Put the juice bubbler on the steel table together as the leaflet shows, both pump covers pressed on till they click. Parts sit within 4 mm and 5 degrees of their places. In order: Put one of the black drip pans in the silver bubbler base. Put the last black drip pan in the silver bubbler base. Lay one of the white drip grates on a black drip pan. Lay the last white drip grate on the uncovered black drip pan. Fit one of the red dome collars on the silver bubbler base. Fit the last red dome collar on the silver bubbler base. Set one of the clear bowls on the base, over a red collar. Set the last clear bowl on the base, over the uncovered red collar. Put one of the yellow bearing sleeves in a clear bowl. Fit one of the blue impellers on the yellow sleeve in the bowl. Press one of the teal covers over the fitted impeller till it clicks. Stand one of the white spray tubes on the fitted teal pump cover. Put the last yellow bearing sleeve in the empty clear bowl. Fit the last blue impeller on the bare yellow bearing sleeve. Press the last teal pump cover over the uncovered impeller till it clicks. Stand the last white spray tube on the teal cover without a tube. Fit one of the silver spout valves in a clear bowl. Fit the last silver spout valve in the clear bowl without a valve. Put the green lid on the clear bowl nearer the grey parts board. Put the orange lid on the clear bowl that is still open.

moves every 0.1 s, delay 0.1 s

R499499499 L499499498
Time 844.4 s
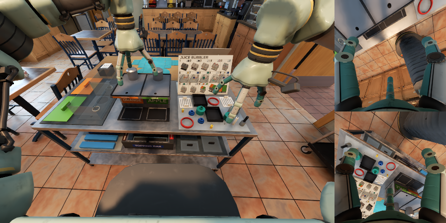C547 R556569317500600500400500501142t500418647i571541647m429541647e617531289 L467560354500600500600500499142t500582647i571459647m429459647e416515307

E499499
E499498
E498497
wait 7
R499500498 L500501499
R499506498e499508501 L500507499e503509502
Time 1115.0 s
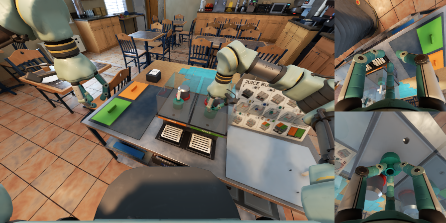C546 R554599344502600499404502529018t500483646i515509646m485509646e608553303 L436567322500600500407500538030t500523647i520489647m480488647e378530288

R501511499499500499500i487493494m512492494
R501514499m513492494
R501515499t500511495
hold
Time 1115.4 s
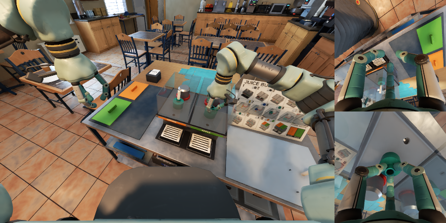C546 R555600345503600500404503529018t500483646i515508645m485509645e608553303 L436567323500600501407500538030t500523647i520489647m480488647e379531289

hold
R501505499t500509496i490494495m510494495
R501497499t500504499i496498499m504498499
R501495499t500499500i501500500m499500500
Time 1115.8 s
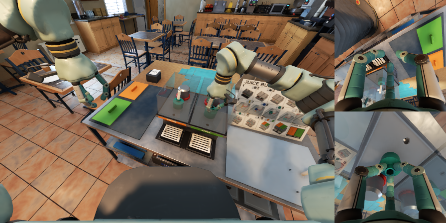C546 R555599345503600499404503529018t500483646i515508645m485509645e608553304 L436567323500600501407500538030t500523647i520489647m480488647e379531289

Rt500498500i502501500m498501500
R500496498t500497499i502501499m497501499
Rt500496500i502502500m496502500
Rt500497500i502502500
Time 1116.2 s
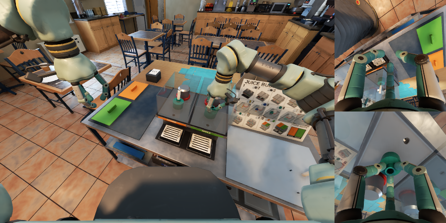C546 R554599344503600499404503529024t500480646i517509645m482510645e608552302 L436567322500600500407500538030t500523647i520489647m480488647e378530287

Rt500497500i502502500
Ri503501501
Rt500498500i502501501m499501501
Ri502501501m499501501
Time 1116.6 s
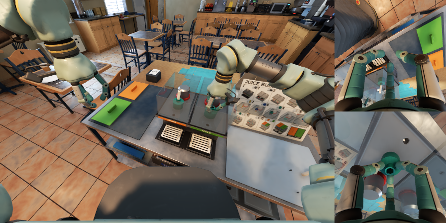C546 R554598344503600499404503529030t500476646i520511646m480511646e608552303 L436567322500600500407500538030t500523647i520489647m480488647e378530288

R500497498
R500488498
R500477499
R500465499
R500457498
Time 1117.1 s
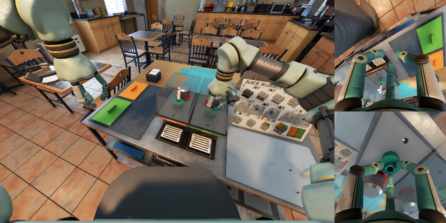C546 R554595344503600499404503528033t500475646i521512647m479512647e608550303 L436567322500600500407500538030t500523647i520489647m480488647e378530288

R502448497
R507444495t500503500i498499500m502499500
R521452488500499500500t500503499i495498498m504497498
R537466480500498500500t500502500i498499500m502499500
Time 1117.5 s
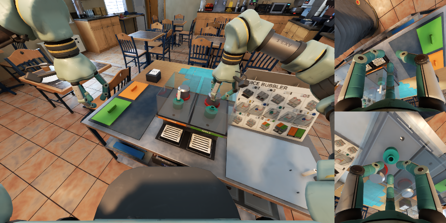C546 R555578343503600499404503528032t500476646i521512647m479512647e606538301 L436567322500600500407500538030t500523647i520489647m480488647e378530288

R551482473500497500500t500502499i496498498m504498498
R556491470500497501500t500500501i501500501m499501501
R557499469500497501500t500502500i496498499m503498499
R556505469500496500500t500506498i492495497m507496497
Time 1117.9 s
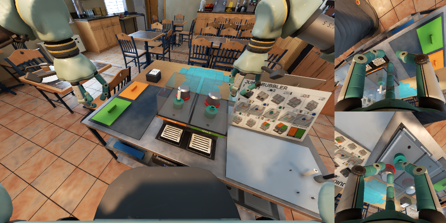C546 R570570336503600499403503526025t500479646i517510646m483510645e617533290 L436567322500600500407500538030t500523647i520489647m480488647e378530288

R554513470500496500500t500499501i502501501m499501501
R551521472500496500500t500497501m496502502
R547531474500497500500
R543538476500497500500
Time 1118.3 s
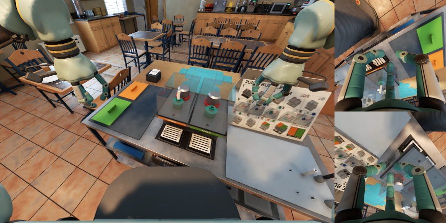C546 R589574325502600500402502521023t500479646i517510646m483510646e631537274 L436567322500600500407500538030t500523647i520489647m480488647e378530288

R540544478500497500500
R537545479500497500500
R537546479500497500500
R537545479500497500500
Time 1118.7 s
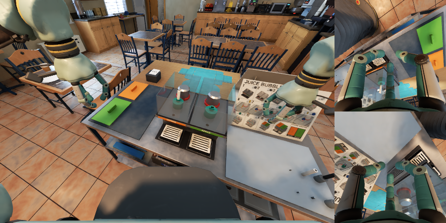C546 R604589317501600500402501517028t500478647i519511647m481511647e639547259 L436567322500600500407500538030t500523647i520489647m480488647e378531288

R540542478500497500500
R542538476500497500500
R546533474500497500500
R549528473500497500500
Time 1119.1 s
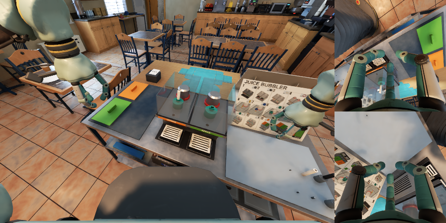C546 R619605310501600500401501513028t500478647i519511647m481511647e643555245 L436567322500600500407500538030t500523647i520489647m480488647e378531288

R551523472500497500500
R552519471500497500500
R553517470501497500500
R553515471501497500500
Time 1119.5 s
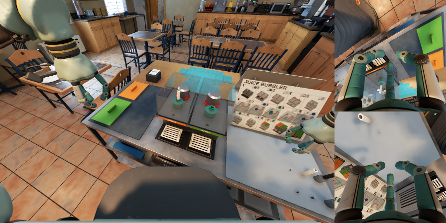C546 R637614300500600500400500510028t500478647i519511647m481511647e644558230 L436567322500600500407500538030t500523647i520489647m480488647e378531288

R551515472500497500500e498504477
R547516473500497500500e498504483
R540518477e498505487
R532519482500498499500
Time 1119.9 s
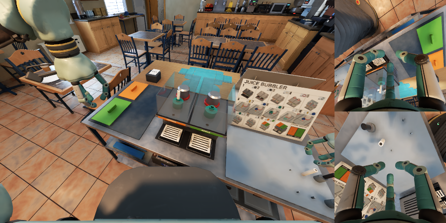C546 R655620291499600500400499506028t500478647i519511647m481511647e643559221 L436567323500600500407500538030t500523647i520489647m480488647e378530288

R520520489
R511519493
R504512496
hold
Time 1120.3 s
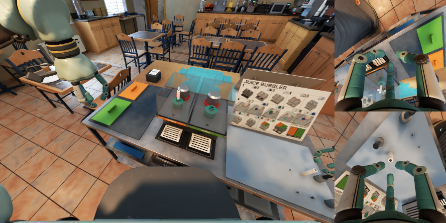C546 R664628286500600500400500504028t500478647i519511647m481511647e643560219 L436567323500600500407500538030t500523647i520489647m480488647e378531288

hold
hold
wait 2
R498498500
hold
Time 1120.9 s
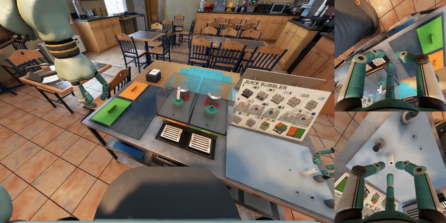C546 R665630285500600500400500504028t500478647i519511647m481511647e643560219 L436567323500600500407500538030t500523647i520489647m480488647e378531288

hold
hold
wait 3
R498507498
R497515498
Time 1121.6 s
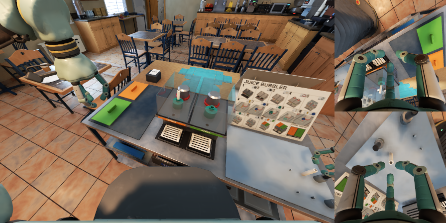C546 R665630286500600500400500504028t500478647i519511647m481511647e643560219 L436567323500600500407500538030t500523647i520489647m480488647e378531288

R497522498
R498522499501500500500t500504500i496498500m504498500
R499521499t500505500i495497500m505498500
R499518498t500505500m505497500
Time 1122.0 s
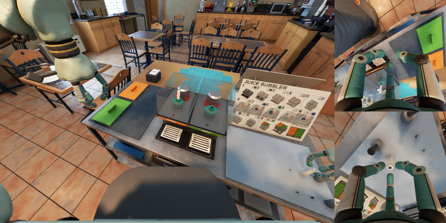C546 R664638285500600500400500504024t500480647i518510647m483510647e643560220 L436567323500600500407500538030t500523647i520489647m480488647e378531288

R499511498t500505500i495497500m505497500
Rt500505500i495497500m505497500
Rt500505500i495497500m505497500
Rt500503500m503498500
